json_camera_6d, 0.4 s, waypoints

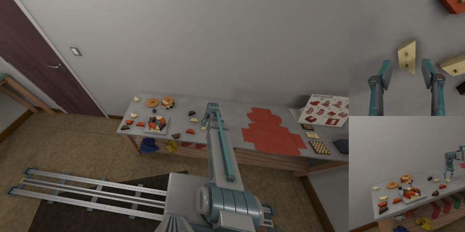R 267 76 997, 0 60 80, -87 -40 30, 51. Base. Camera 899, 0 -60 -80
{"arm": {"position": [0.267, 0.076, 0.997], "rotation": [-0.501, 0.693, -0.519, -0.865, -0.400, 0.303], "gripper": 0.051}, "base": [0.000, 0.000, 0.000]}

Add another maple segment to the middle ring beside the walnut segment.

{"arm": {"position": [0.267, 0.096, 1.025], "rotation": [-0.501, 0.692, -0.519, -0.865, -0.400, 0.303], "gripper": 0.051}, "base": [0.000, 0.000, 0.000]}
